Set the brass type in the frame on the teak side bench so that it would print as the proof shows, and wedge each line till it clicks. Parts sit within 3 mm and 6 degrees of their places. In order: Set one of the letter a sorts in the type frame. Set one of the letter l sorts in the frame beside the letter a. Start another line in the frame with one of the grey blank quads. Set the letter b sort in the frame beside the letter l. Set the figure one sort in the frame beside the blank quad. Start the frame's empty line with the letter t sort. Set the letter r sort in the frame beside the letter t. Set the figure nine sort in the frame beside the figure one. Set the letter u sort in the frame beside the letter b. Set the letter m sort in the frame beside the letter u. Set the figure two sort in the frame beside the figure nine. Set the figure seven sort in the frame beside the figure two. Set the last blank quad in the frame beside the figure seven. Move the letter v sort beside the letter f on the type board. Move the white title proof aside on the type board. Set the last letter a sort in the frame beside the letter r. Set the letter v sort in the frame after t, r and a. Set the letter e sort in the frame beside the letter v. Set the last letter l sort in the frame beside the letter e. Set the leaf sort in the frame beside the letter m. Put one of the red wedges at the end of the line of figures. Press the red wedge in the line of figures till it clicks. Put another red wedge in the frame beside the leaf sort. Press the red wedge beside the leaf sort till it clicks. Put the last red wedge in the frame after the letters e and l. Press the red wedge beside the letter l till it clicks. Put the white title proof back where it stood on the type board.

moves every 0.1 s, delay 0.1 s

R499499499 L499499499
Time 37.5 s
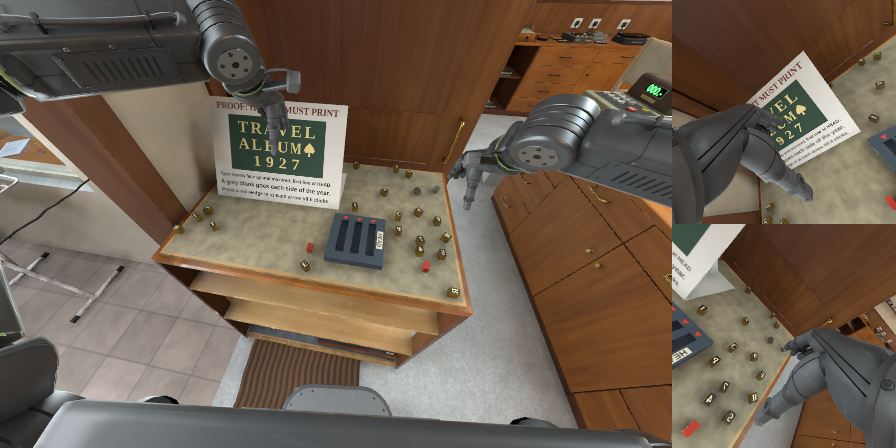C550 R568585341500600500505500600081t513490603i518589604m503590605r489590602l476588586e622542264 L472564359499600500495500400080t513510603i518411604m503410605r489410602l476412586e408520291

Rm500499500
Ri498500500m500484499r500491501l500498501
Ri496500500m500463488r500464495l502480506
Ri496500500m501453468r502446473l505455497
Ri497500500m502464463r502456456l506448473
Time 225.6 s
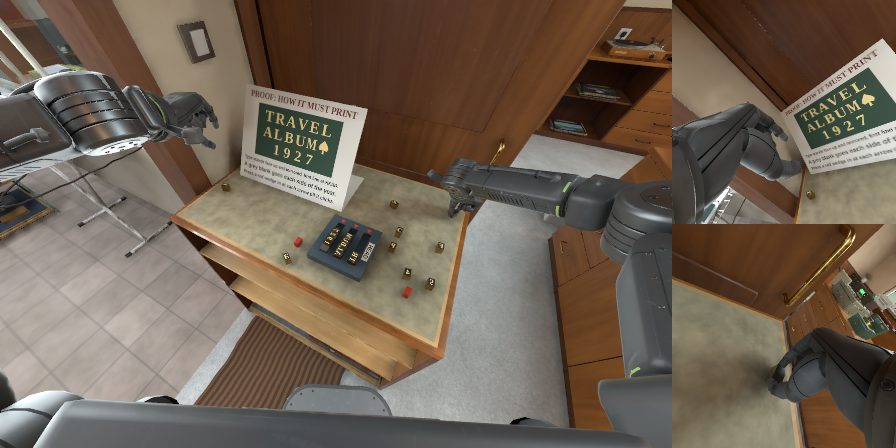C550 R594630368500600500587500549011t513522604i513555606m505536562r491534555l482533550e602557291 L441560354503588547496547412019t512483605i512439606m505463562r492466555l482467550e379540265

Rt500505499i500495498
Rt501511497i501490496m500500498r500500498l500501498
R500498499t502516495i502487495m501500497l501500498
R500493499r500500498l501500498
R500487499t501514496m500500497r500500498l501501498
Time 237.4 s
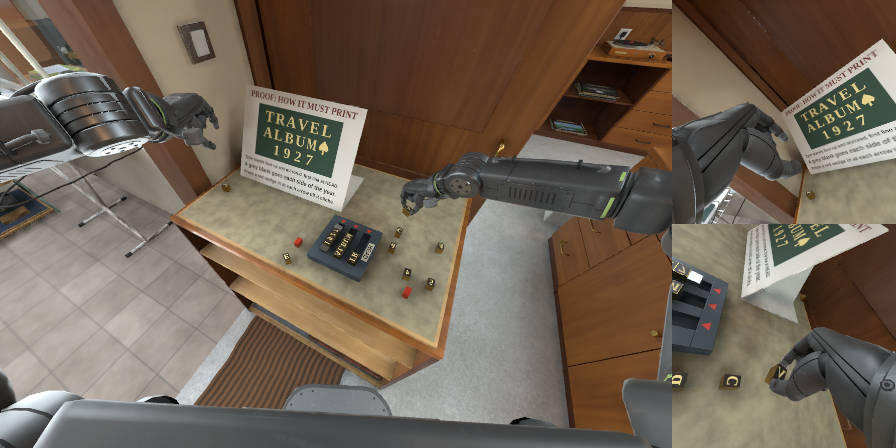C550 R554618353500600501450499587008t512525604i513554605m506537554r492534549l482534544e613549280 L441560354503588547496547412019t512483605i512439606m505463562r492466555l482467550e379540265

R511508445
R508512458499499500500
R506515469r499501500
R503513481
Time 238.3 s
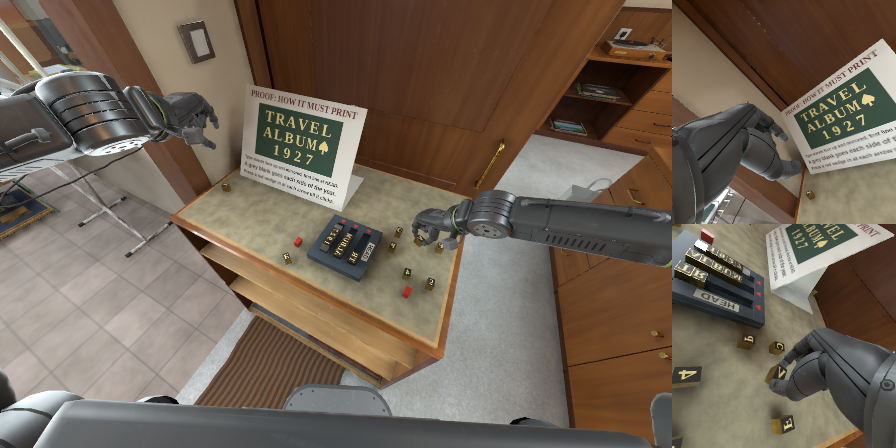C550 R557623336500600500449500586009t512525604i513554605m506538553r491535547l482535543e621551269 L441560354503588547496547412019t512483605i512439606m505463562r492466555l482467550e379540265

R500505499500500501500
R501515499499500502500
R501521499
R501520499
R500514499500500501500t500507498i501492498
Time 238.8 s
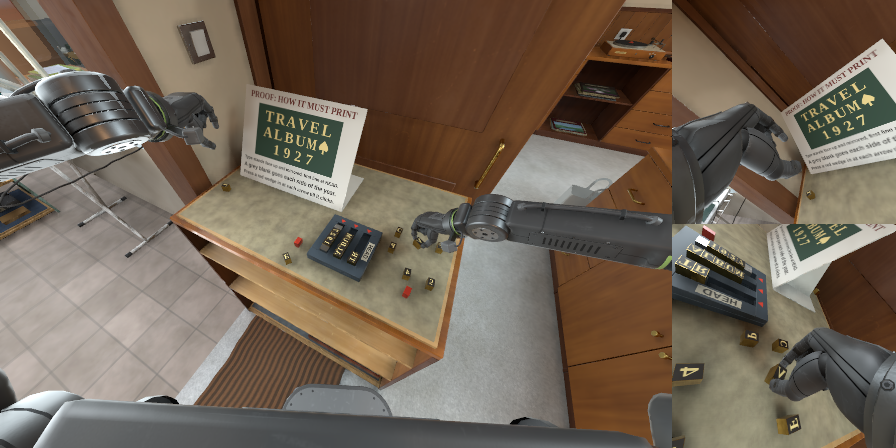C550 R557628336498600499449500586009t512525604i513554605m506538553r491536547l482535543e620554270 L441560354503588547496547412019t512483605i512439606m505463562r492466555l482467550e379540265

Rt500501500i500499500
Rt500499500i500501500
Rt500499500i500502500
Rt500498500i500502500
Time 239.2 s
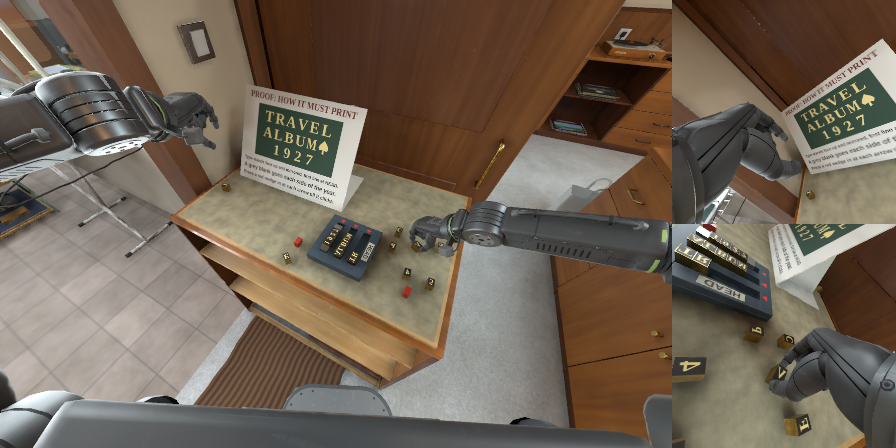C550 R557630336498600499449500586011t512523604i512556605m506538553r491536547l482535543e620555270 L441560354503588547496547412019t512483605i512439606m505463562r492466555l482467550e379540265

Rt500497500i500503500
Rt500495500i500504500m500499503r500500502l500500501
Ri500504500m500499506r500499503l500498505
Rm500498506r500498506l500499504
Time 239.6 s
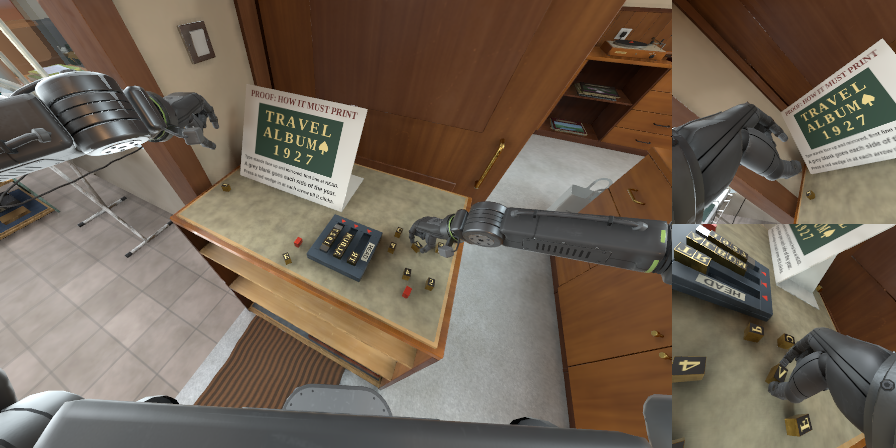C550 R557630336498600499449500586016t512519604i512559605m506537554r491536548l482535544e620555270 L441560354503588547496547412019t512483605i512439606m505463562r492466555l482467550e379540265

Rm499500505l500499502
R500496499m499500504r500500503l501499502
R500489499r500500502l501499502
R500482499r500500502
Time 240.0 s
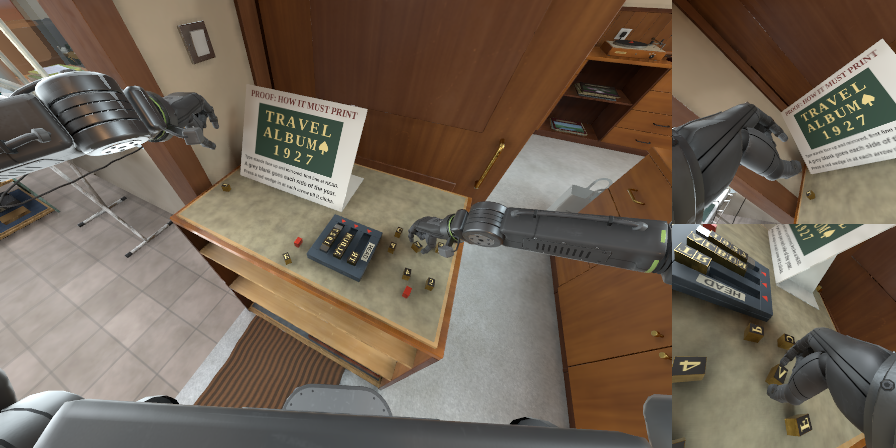C550 R557630336498600499449500586019t512518604i513562605m505536561r492534553l482533548e620554270 L441560354503588547496547412019t512483605i512439606m505463562r492466555l482467550e379540265

R500478499l500500501e502488496
R500473499r500500501l500500501e501486497
R500467499r500500501
R500461499
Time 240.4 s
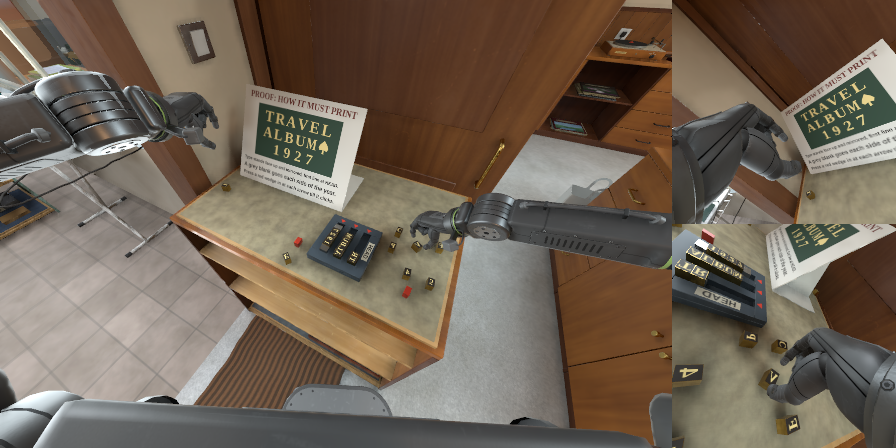C550 R557623336498600499449500586019t512518604i513562605m505536562r492534555l482532549e621551268 L441560354503588547496547412019t512483605i512439606m505463562r492466555l482467550e379540265

R500458499
R500464498
R500476499
hold
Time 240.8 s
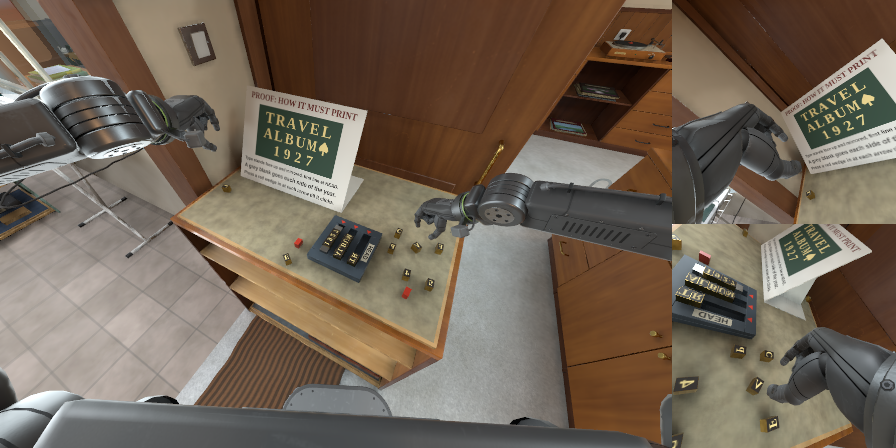C550 R557611336498600499450499586019t512517604i513562605m505536562r492534556l482532550e622548266 L441561354503588547496547412019t512483605i512439606m505463562r492466555l482467550e379540265

R500496499
hold
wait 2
Rt501497501i500504501m500500504r500500501
Rt500489501i501513501m499504519r500498510l501499503
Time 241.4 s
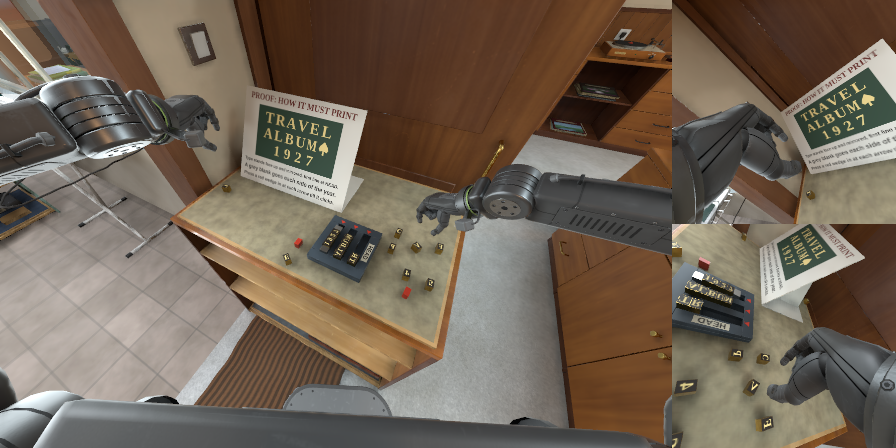C550 R557610336498600499449500586019t512517604i513562605m505536562r492534556l482532550e622548265 L441561354503588547496547412019t512483605i512439606m505463562r492466555l482467550e379540265

Rt500479500i501520500m499523537r499508532l501501522
Rt500476498i503519499m499544538r497535545l497521539
Rt501482498i503513498m501545524r498554535l493550534
Ri502508498m499533507r499548515l492551516
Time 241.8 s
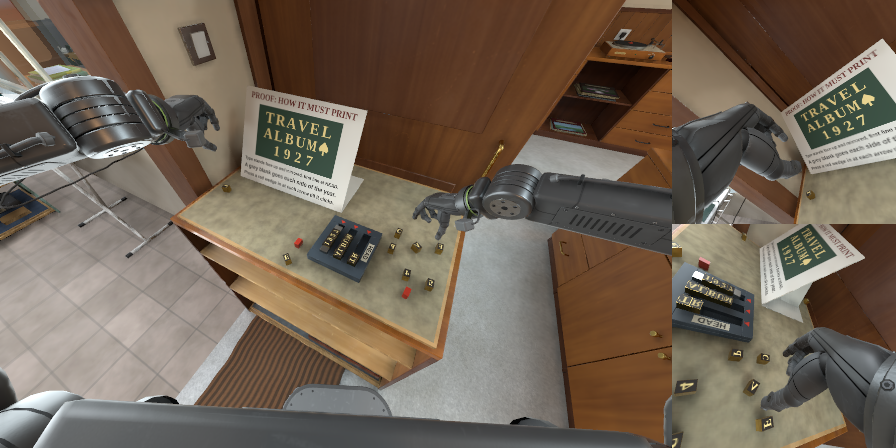C550 R557610336498600499449500586066t512496605i515584606m504565603r490551597l481540582e622548265 L441561354503588547496547412019t512483605i512439606m505463562r492466555l482467550e379540265

Ri502504499m499517500r500523501l497532499
Rr500510498l500514494
R500498499500501500500t500502501i501497501m500497500r500500499l501497501
R502488501499507501500t500508501i500490501m500489500r500494499l501490503
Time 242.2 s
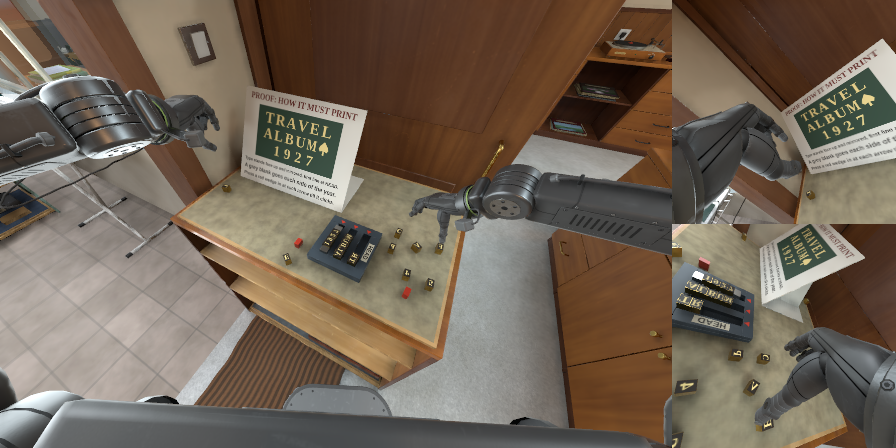C550 R557610336498600499449500586081t513490603i517589604m503589605r489587603l476584588e622548265 L441561354503588547496547412019t512483605i512439606m505463562r492466555l482467550e379540265

R503476503498513503500t500511501i500488501m500489500r500489500l501489504
R506465507498518504500t500511501i500489500m500489500r500489500l500495501
R509459510498520505500i500490500m500488500r500488500l499498499e499485496
R513457514499521506500t500504499i500495500m500494500r500494500
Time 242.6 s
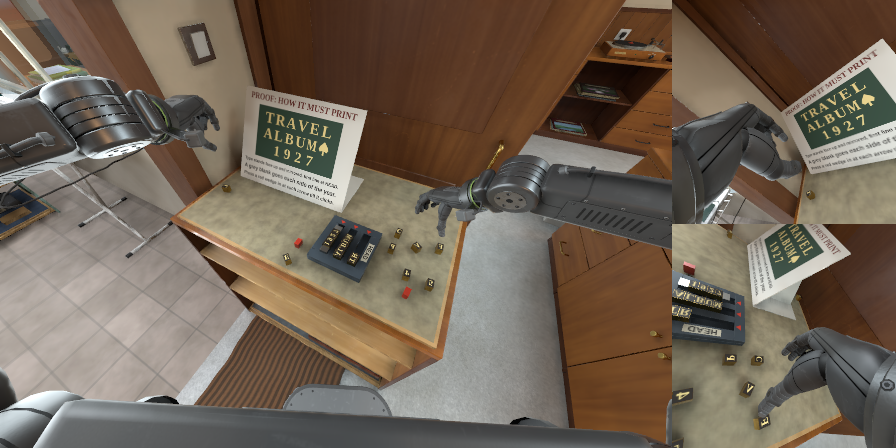C550 R558602338494600498462500592061t513502606i517575606m503576606r489576602l478570593e622545264 L441561354503588547496547412019t512483605i512439606m505463562r492466555l482467550e379540265

R516456517499521506500t499504498i500496500m500495500r500495500
R520457520499521507500t499507499i500496500m500497500r500497500l500500499
R522458522499520507500t500501500i500498500
R523462522498519507500t500506500i500494499m500496499
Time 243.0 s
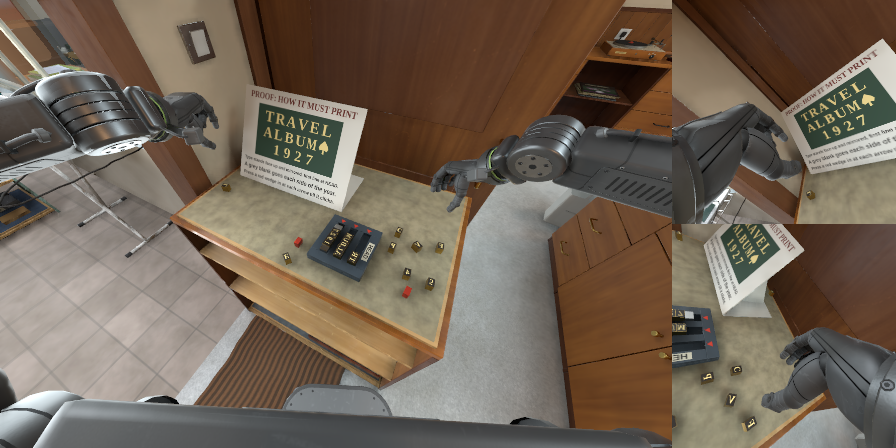C550 R564588344487599498485499599049t512508604i517569606m503568606r489569602l477570591e622540263 L441560354503588547496547412019t512483605i512439606m505463562r492466555l482467550e379540265

R522466520499518506500t500503500i500499500m500499500
R516476514499513504500t500506500i500498500m500499500
Rt500501500i500502500m500501500
Rm500501500
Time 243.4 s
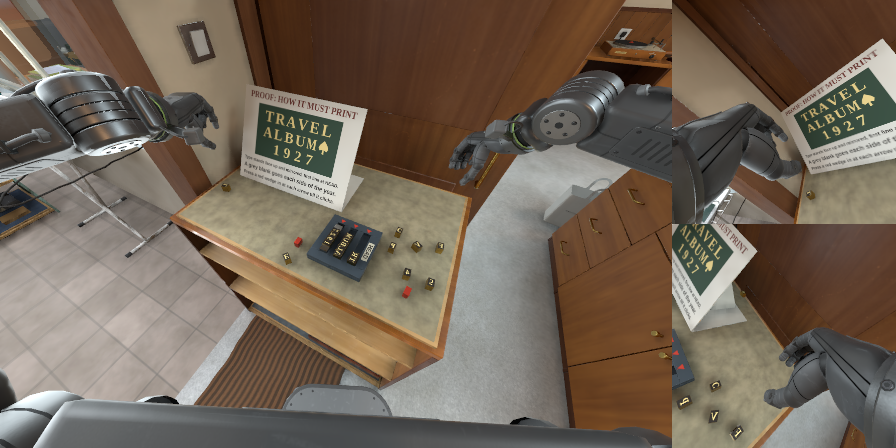C550 R570578350480598500503501600042t513512605i517566605m503567605r489568602l477570591e621538264 L441560354503588547496547412019t512483605i512439606m505463562r492466555l482467550e379540265

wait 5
R499500499
hold
hold
R500500499
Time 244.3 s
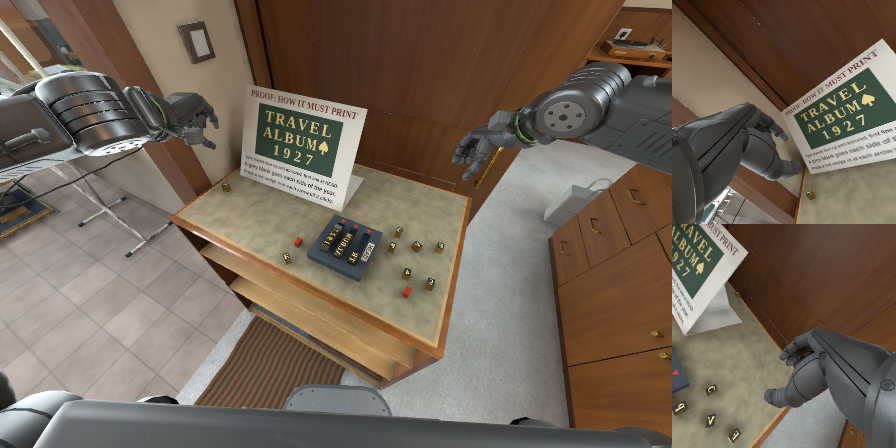C550 R570577351480598500504501600044t512511605i517568605m503567605r489568602l477570591e621538264 L441560354503588547496547412019t512483605i512439606m505463562r492466555l482467550e379540265

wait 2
B502503504
B508514516
B516528531
B523539544
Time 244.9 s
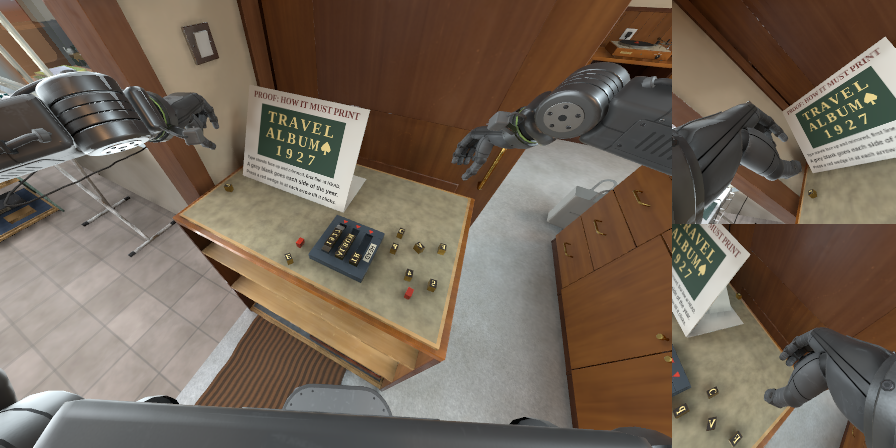C549 R569577351479598500504500600044t512511605i517568605m503567605r489568602l477570591e615538269 L440559355502588548495548412019t512483605i512439606m505463562r492466555l482467550e374540266

B526545552
B526546552
B523541545
B516529533
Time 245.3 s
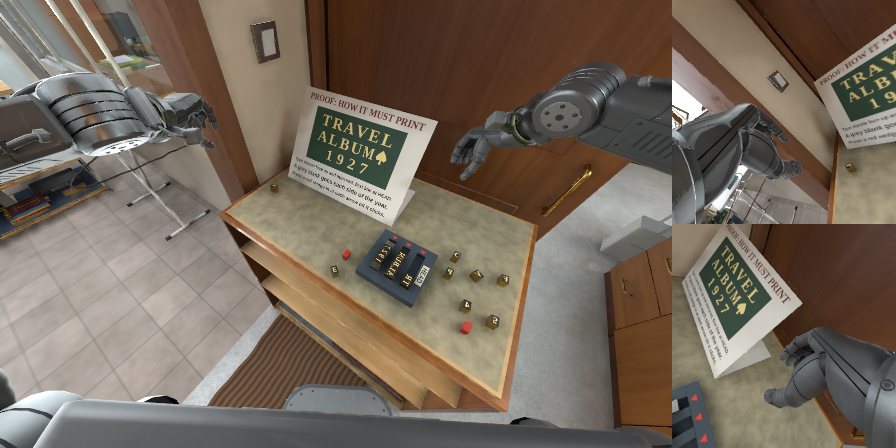C550 R570577350480598499504501600044t512511605i517568605m503567605r489568602l477570591e620538266 L441561354503588547496547412019t512483605i512439606m505463562r492466555l482467550e378540263

B508514517
B506508511
B514514519
B525526535
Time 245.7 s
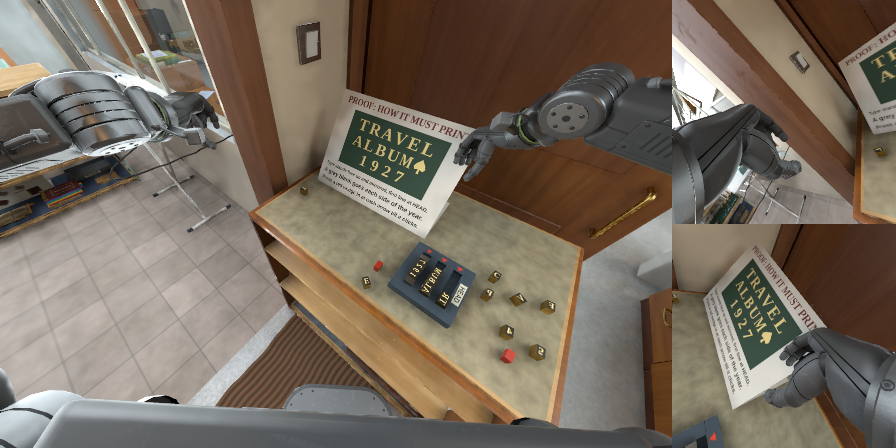C550 R570577350480598501504500600044t512511605i517568605m503567605r489568602l477570591e619538267 L441559354502588548495548412019t512483605i512439606m505463562r492466555l482467550e377540266

B533536547
B536541552
B534539550
B529532542
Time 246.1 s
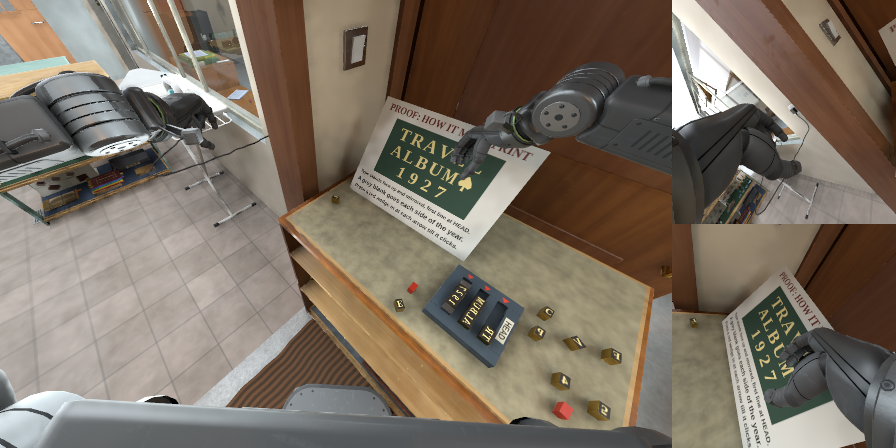C550 R569578351480598499504501600044t512511605i517568605m503567605r489568602l477570591e619537267 L440561354503588547496547412019t512483605i512439606m505463562r492466555l482467550e377540263

B519521528
hold
hold
hold
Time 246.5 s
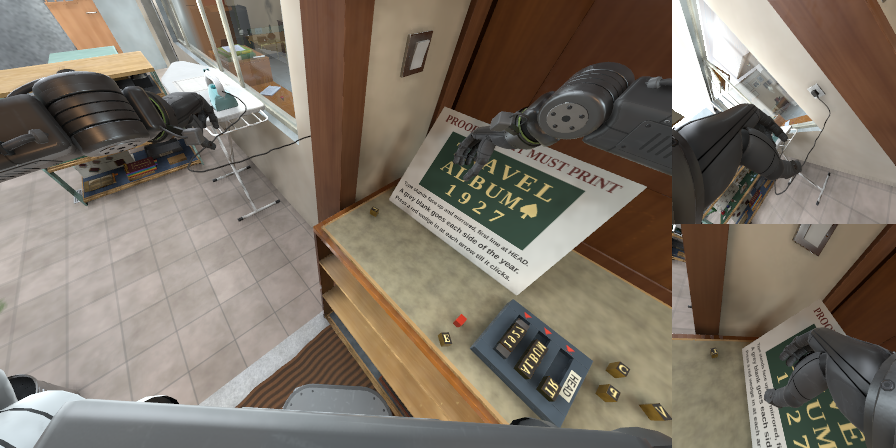C550 R571577350480598500504501600044t512511605i517568605m503567605r489568602l477570591e623538262 L442560353503588547496547412019t512483605i512439606m505463562r492466555l482467550e381540264

hold
hold
hold
hold
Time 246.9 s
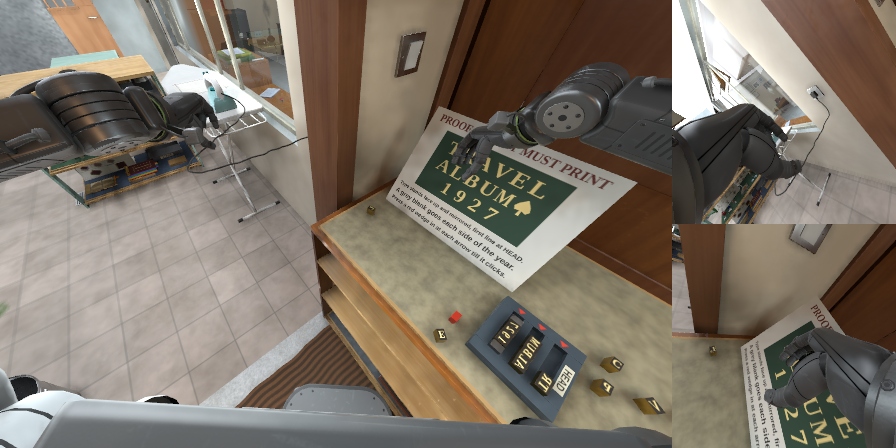C550 R570577351480598500504501600044t512511605i517568605m503567605r489568602l477570591e621538264 L441560354503588547496547412019t512483605i512439606m505463562r492466555l482467550e379540265

hold
hold
hold
hold
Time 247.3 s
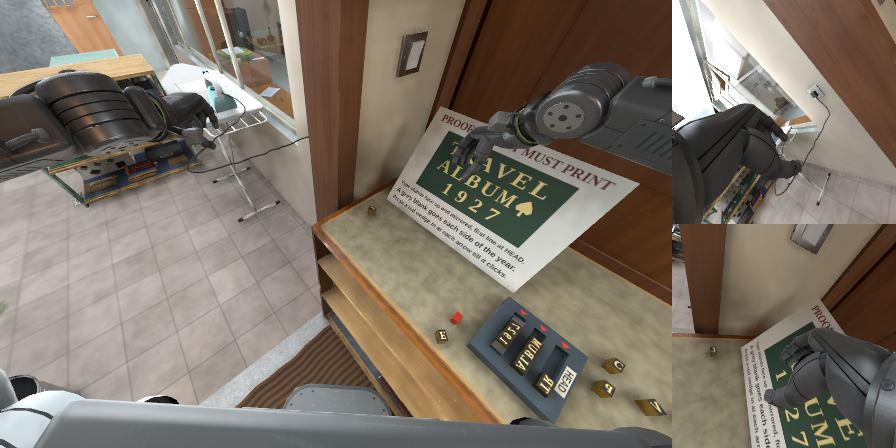C550 R570577351480598500504501600044t512511605i517568605m503567605r489568602l477570591e621538264 L441560354503588547496547412019t512483605i512439606m505463562r492466555l482467550e379540265

R501498500500501500500
R508489503499507502500
R517479507498514503500
R527473512498519505500
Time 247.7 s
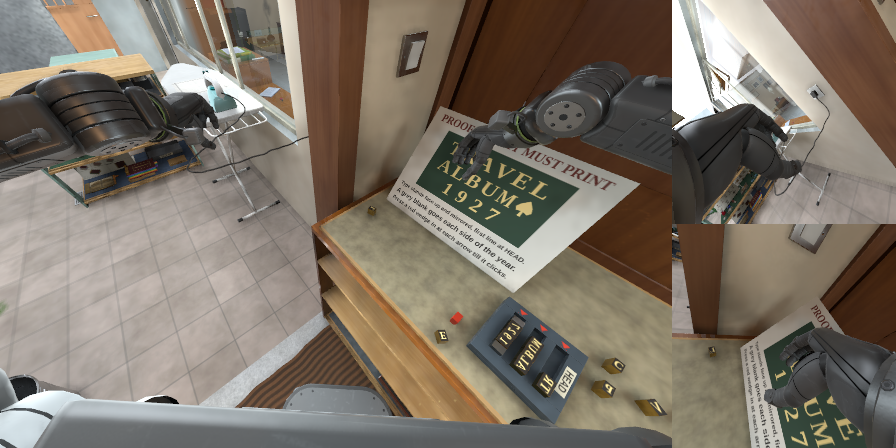C550 R571576351479598500508501600044t512511605i517568605m503567605r489568602l477570591e621537264 L441560354503588547496547412019t512483605i512439606m505463562r492466555l482467550e379540265

R534471517497522506500
R539472521497523506500
R542473523497523506500
R543474523497524506500
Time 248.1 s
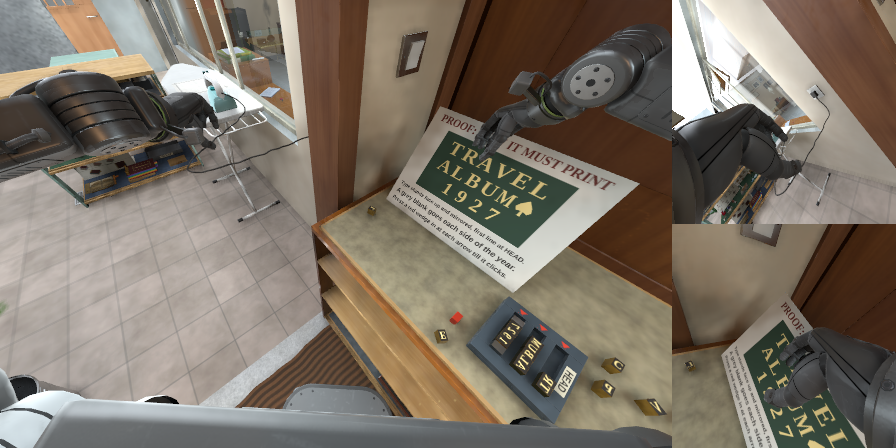C550 R582567357473596502531506595044t512511605i517568605m503567605r489568602l477570591e619535266 L441560354503588547496547412019t512483605i512439606m505463562r492466555l482467550e379540265

R544475523497524506500e488488513
R544478522497524506500e486487515
R543482521497524505500
R542488519497524505500
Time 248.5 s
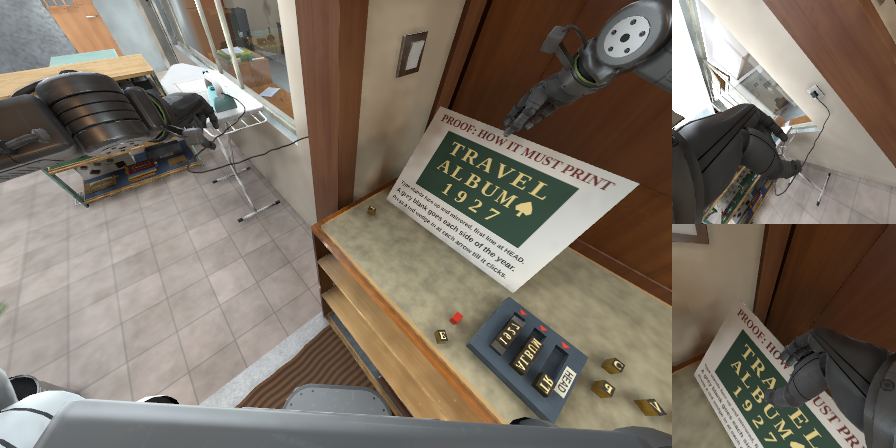C550 R596559365467594507553513584044t512511605i517568605m503567605r489568602l477570591e615531270 L441560354503588547496547412019t512483605i512439606m505463562r492466555l482467550e379540265

R539494516497523504500
R532504512498522504500
R525511507499519503500
R515511503499513502500
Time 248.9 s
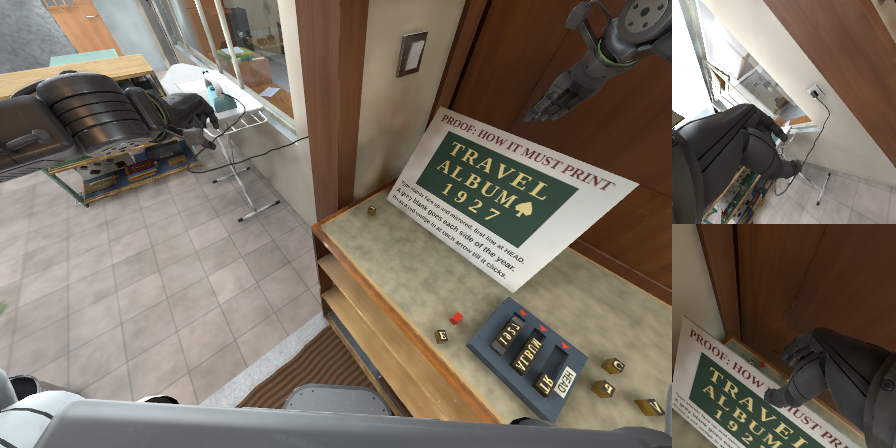C550 R608558370464592512572519567044t512511605i517568605m503567605r489568602l477570591e612531275 L441560354503588547496547412019t512483605i512439606m505463562r492466555l482467550e379540265

R508507501500507501500
hold
hold
hold
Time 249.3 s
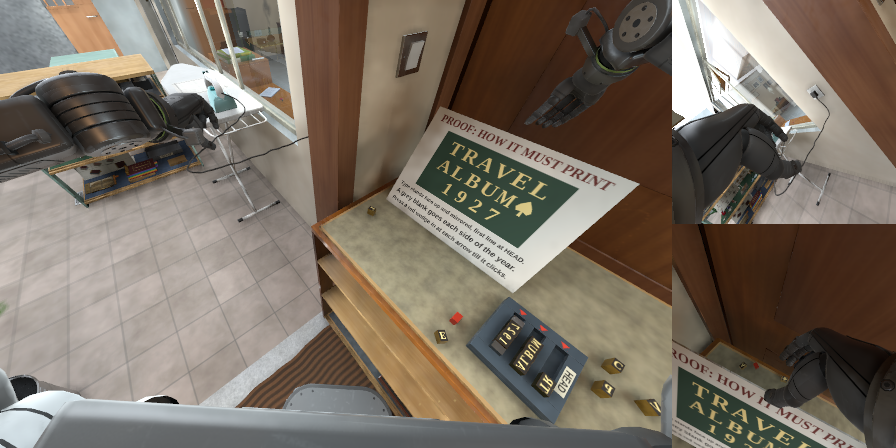C550 R610561371464592515577521561044t512511605i517568605m503567605r489568602l477570591e611531275 L441560354503588547496547412019t512483605i512439606m505463562r492466555l482467550e379540265

R493511497502495499500t500502500i500498500m500498500r500498500l500498500
R487522496504490499500t501508499i500496500r500495500l500495500
R485529493504490499500t500502500i500498500m500498500r500498500l500497500
R486528491t500504500i500495500m500495500r500495500l500494500e511511490
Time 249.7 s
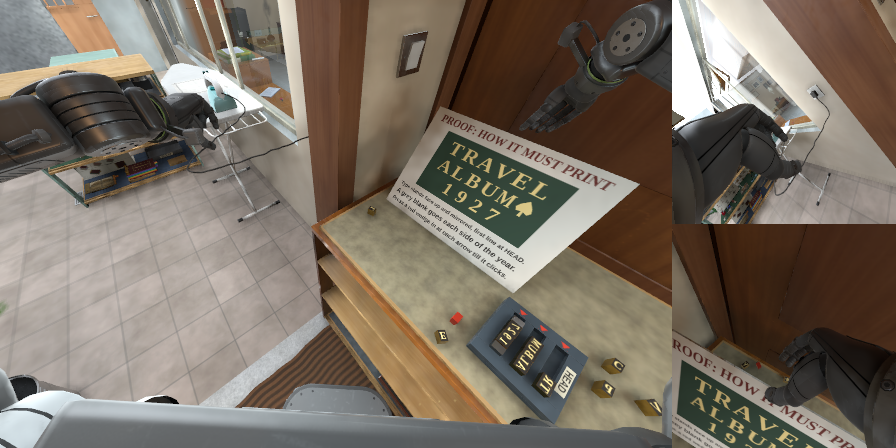C550 R608566371464592515572518567037t513516604i517565605m503566605r489565602l477566591e614534273 L441560354503588547496547412019t512483605i512439606m505463562r492466555l482467550e379540265

R489523491t500503500m500495500r500495500e507506493
R491518492t500504500i500495500m500495500
Rt500508499i500496500
Rt501520495i500490498m500495499
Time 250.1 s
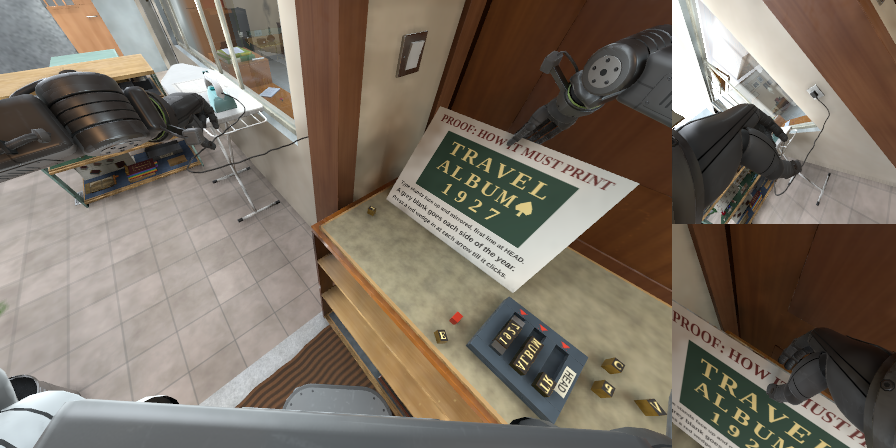C550 R604573369463592515571517568028t513520604i517560605m503560605r489560602l477562591e617536271 L441560354503588547496547412019t512483605i512439606m505463562r492466555l482467550e379540265

R499501498t500503500i500498500m500498500
Rt500497501i500500501m500498500r500497500l500497500
Rt499491502i500499501m500496500r500495500l500495500
Ri500496500m500495500r500495500l500495500
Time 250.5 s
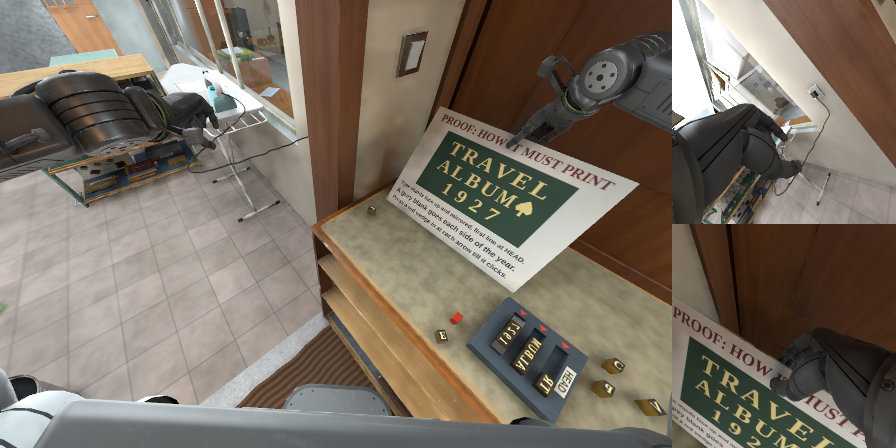C550 R604573368463592515571517568021t513523604i517557605m503557605r489558602l477559591e617536270 L441560354503588547496547412019t512483605i512439606m505463562r492466555l482467550e379540265

Ri500494500m500495500r500495500l500495500
Ri500495500m500495500r500495500l500495500
Ri500495500m500495500r500494500l500495500
Ri500495500m500495500r500494500l500496500
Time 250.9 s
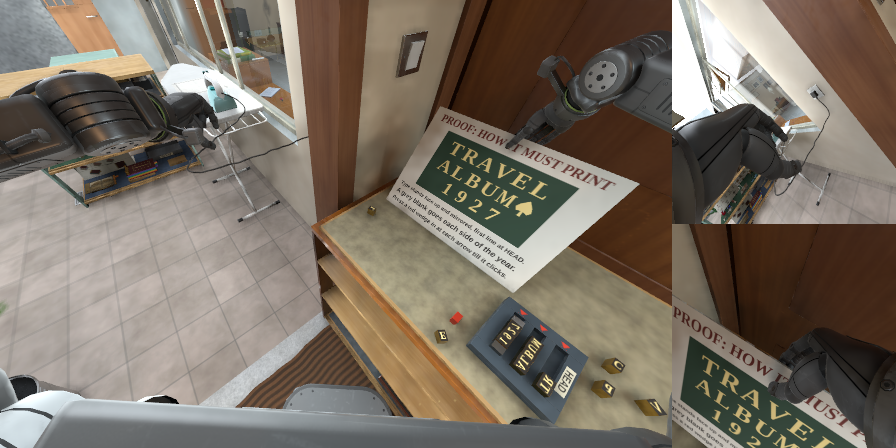C550 R604573368463592515571517568017t512521604i517550605m503550605r489551602l477553591e617536270 L441560354503588547496547412019t512483605i512439606m505463562r492466555l482467550e379540265

Ri500495500m500495500r500494500l500496500
Ri500495500m500495500r500494500l500496500
Ri500494500m500495500r500495500l500496500
Rt500506499i500497499m500499499l500495500
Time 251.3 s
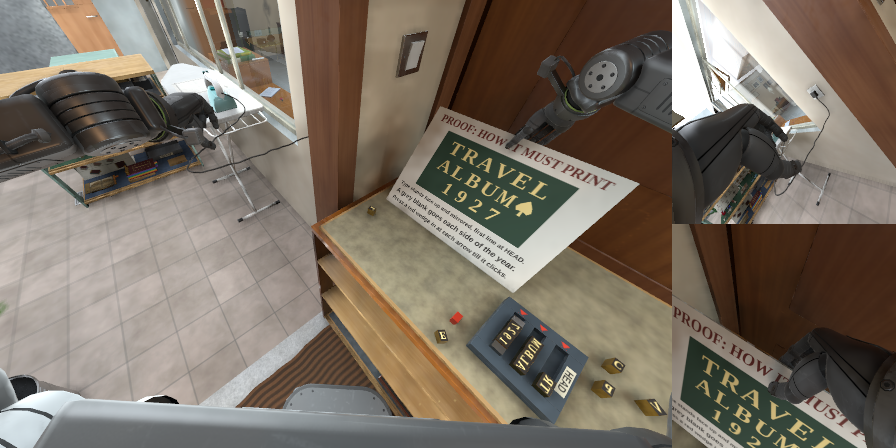C550 R604573368463592515571517568011t512521604i517545606m503544605r489544603l476548591e617536270 L441560354503588547496547412019t512483605i512439606m505463562r492466555l482467550e379540265

Rt502521494i500490495m500496497r500496500l500493500
Rt504534485i499483490m501493495
Rt506538477i498479487m501490494l501497500
R499498498t505532480i498477486
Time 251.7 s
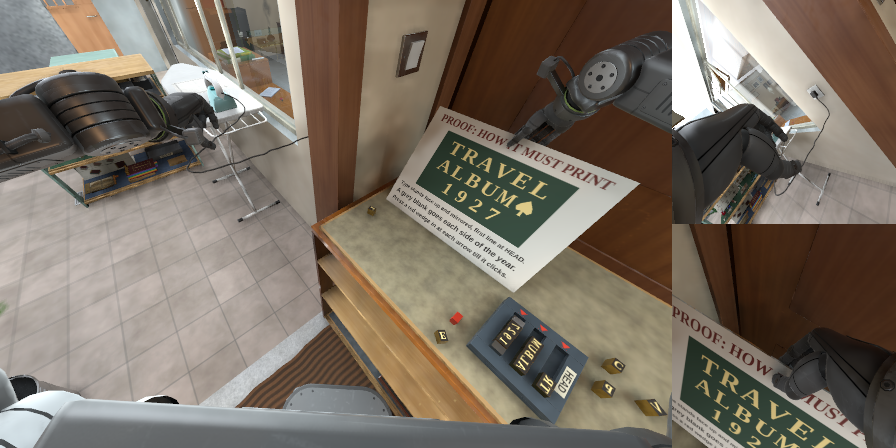C550 R604573368463592515571517568000t514533602i518543605m504542603r489540603l476541592e617536270 L441560354503588547496547412019t512483605i512439606m505463562r492466555l482467550e379540265

R495495495t504532480i498474485m501490495r500498499l501498500
R490492490i497473485m502489495
R482487484500500499500t504532480i497472484m503488494
R475485479t505533479i497472483m503488494r502494497
